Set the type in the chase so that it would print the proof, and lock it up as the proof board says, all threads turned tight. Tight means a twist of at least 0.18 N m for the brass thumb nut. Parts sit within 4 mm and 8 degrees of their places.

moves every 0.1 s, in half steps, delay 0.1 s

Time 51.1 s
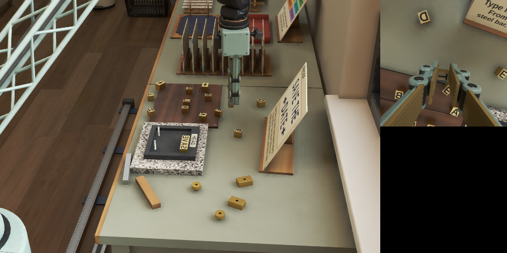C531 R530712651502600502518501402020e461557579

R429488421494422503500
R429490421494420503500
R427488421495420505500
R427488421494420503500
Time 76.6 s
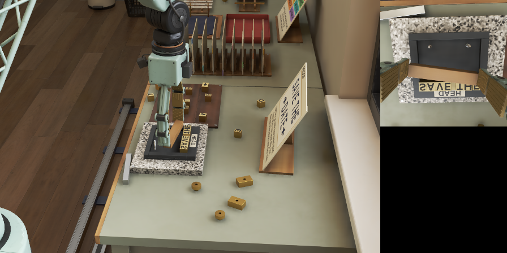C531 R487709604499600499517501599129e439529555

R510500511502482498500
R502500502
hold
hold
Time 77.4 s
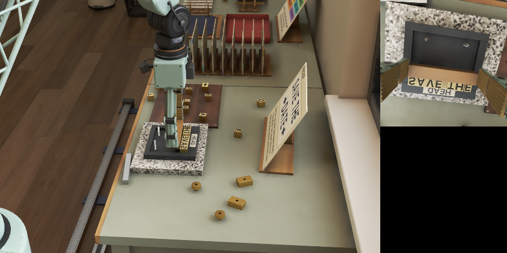C531 R488713606501600506509494599129e441530555

R502512500
R500506500500500502500
R500502498
R499502496
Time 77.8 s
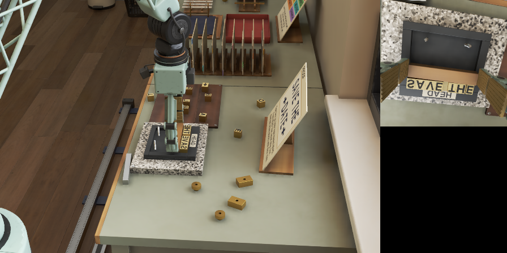C531 R488715605500600507509493599129e442531555

R500504498496500501500
R500508502490500499500
R500510502490500499500
R502510502494500499500
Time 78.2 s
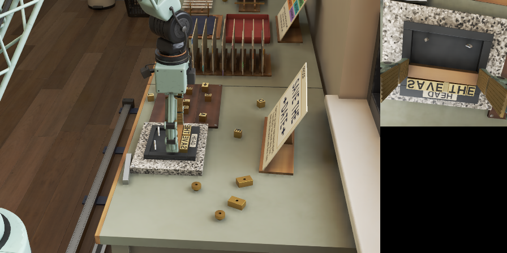C531 R488716606500600501509499600129e443533558

R504504499
R506502501
R504500499
hold
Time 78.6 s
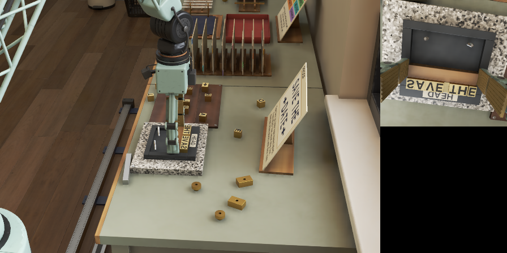C531 R489717606500600500509500600129e444533559

hold
R502500500500500500510
R502500500500500500509
hold
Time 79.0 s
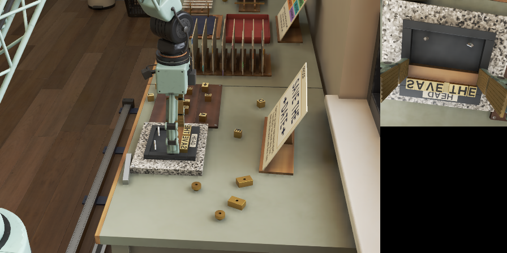C531 R489717605500600500509500600137e444533559

hold
hold
hold
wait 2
R500480502
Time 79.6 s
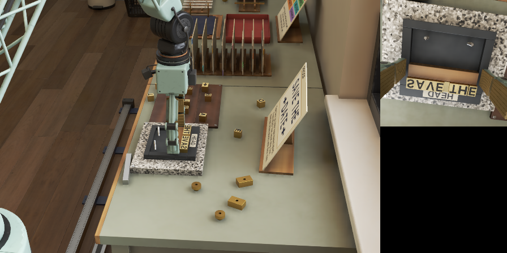C531 R489717605500600500509500600138e444533559

R501462506500504500487
R503464524500514500500
R506482548500530500463
R511494579498548502500
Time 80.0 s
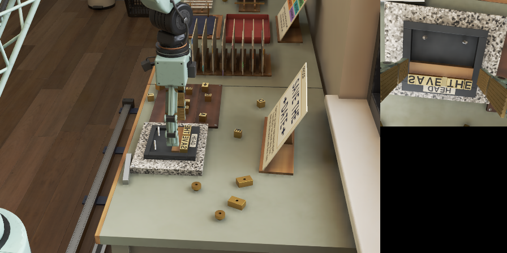C531 R490711609501600500517499599122e441532559

R512496603500562500460
R514500615500570500469
R512498615502572500463
R510500616504570499500
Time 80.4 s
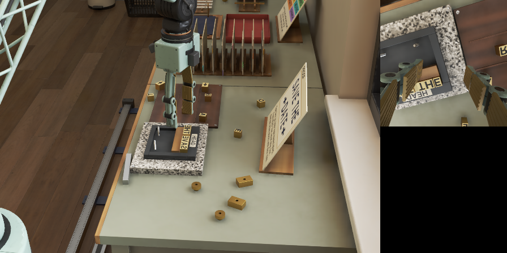C531 R493709634500600498566501575060e442540572

R501500613504570499500
R493498610504570497488
R487500611504570497500
R483500611504568497489
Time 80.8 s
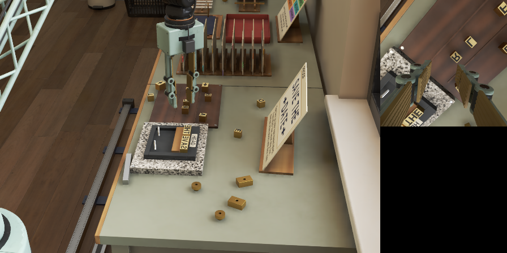C531 R492709655500600498593501537040e441549585

R479502610504568499500
R474500608504568499500
R470502607504568497500
R466502606504568497500
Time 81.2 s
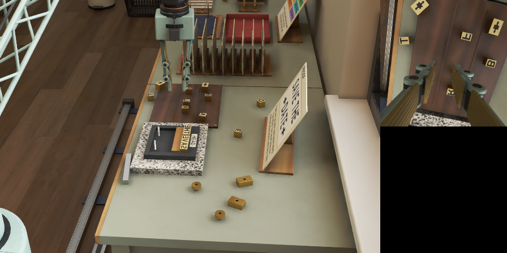C531 R486709682500600498598500480032e437559598

R466502604506568499500
R465502598506564499497
R471502581504552499497
R479502555504536499497
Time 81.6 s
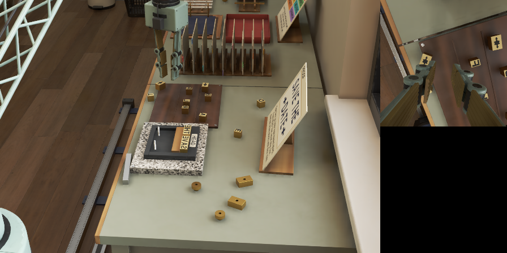C531 R479709700500600498581499441030e433569609

R490502530504518499500
hold
hold
hold
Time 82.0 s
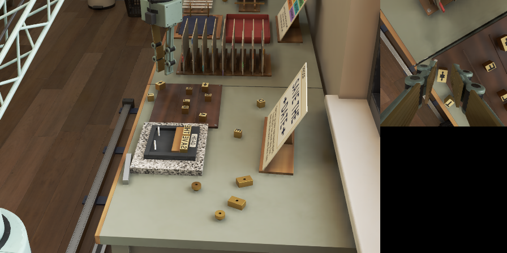C531 R477709706501600499573499431029e432571611

hold
hold
R488516487
R479532477
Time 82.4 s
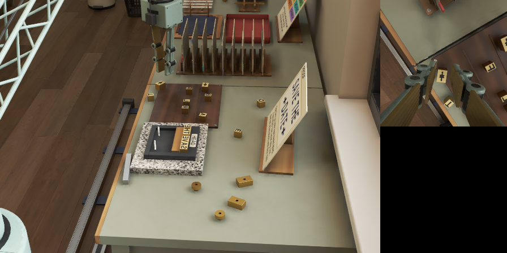C531 R477709706500600500573500432029e432570611

R479540479
R488536487
R495524495
R500510500
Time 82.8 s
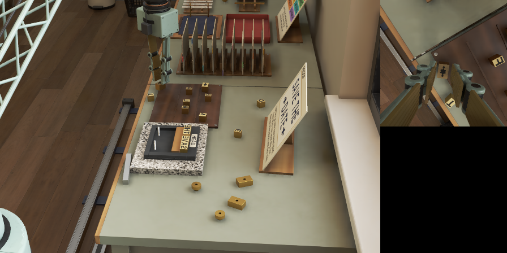C531 R473717702500600500573500432029e431570611

hold
R500500500500500500483
hold
R500500500
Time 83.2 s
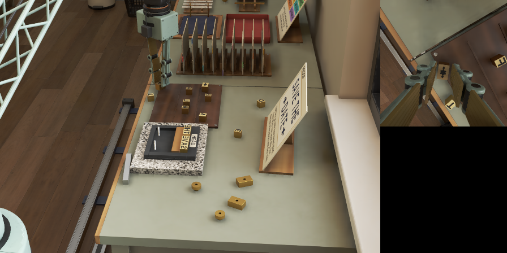C531 R474718702500600500573500432028e431570611

hold
hold
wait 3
R500480500
R501460494
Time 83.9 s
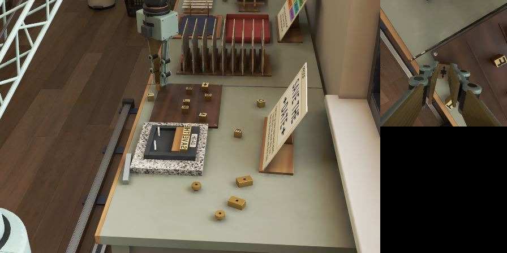C531 R474717702501600500573500432020e431570611

R510456470500494500500
R520468443500488502500
R530480409500484502500
R535484388498482502500
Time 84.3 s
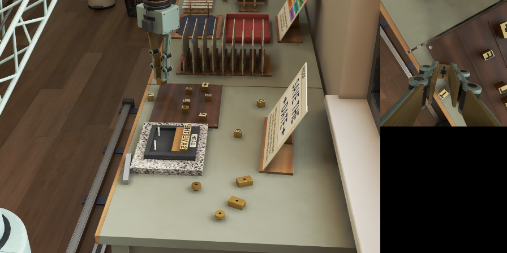C531 R478709690500600501578500438020e433560601

R536488380498480500500
R534488376496478501500
R527488375494478501500
R521492374494478501500
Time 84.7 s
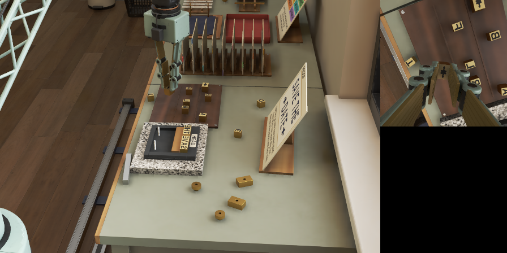C531 R485707664500600503587501451020e436547585

R513494373494478499500
R507494372494478499500
R501494371494476501500
R497496371494476501500
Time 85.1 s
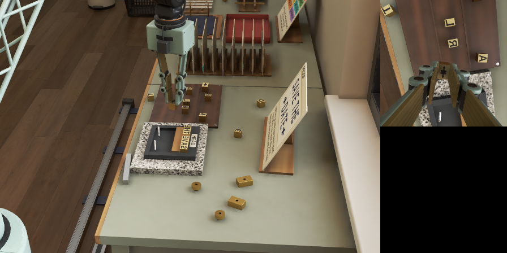C531 R487706636501600502594500467020e437536569

R493496372494478501500
R489498372494478501500
R487498377494478501500
R487498387494480501500
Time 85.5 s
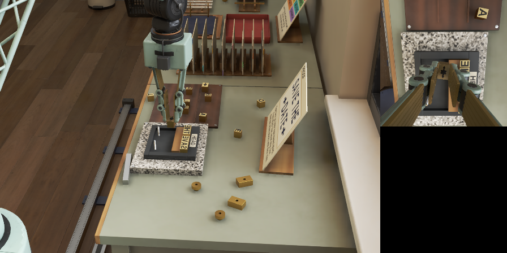C531 R485705608501600502599500483020e436527554

R490500413494486501500
R492500445494490501500
R496500474
hold
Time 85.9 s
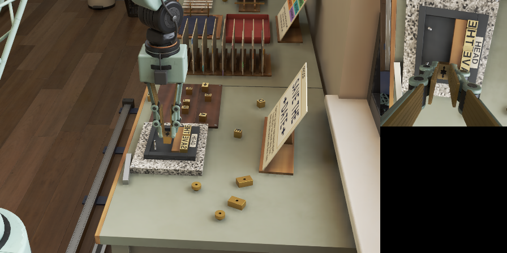C531 R483705595501600501600500491020e435524547

hold
hold
hold
R500500500
